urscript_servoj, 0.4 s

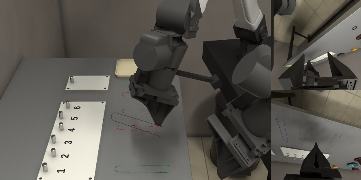R joints 45 34 82 48 105 42, 389 9 61, 37 1 -93, -2 100 1, 0. L joints 12 -30 143 34 73 -34, 292 224 108, 46 -40 -79, 75 65 12, 75. Camera 533 762 619, -10 -84 -53, -99 13 -2
servoj([0.7864, 0.5924, 1.4280, 0.8410, 1.8245, 0.7361]) # right
rq_move(255) # right
servoj([0.2084, -0.5295, 2.4886, 0.5885, 1.2742, -0.6010]) # left
rq_move(0) # left

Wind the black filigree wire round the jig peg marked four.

servoj([0.7632, 0.5923, 1.4360, 0.7822, 1.7742, 0.6861]) # right
